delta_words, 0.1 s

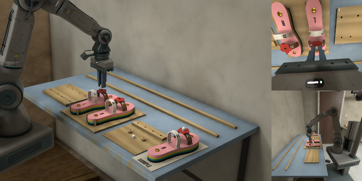R -136 608 1608, 0 100 0, -66 0 75, 13. Base. Camera 719, 1 37 93, 100 -3 0

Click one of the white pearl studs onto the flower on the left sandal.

R down 2 tipaway 0 close 13 B500500500
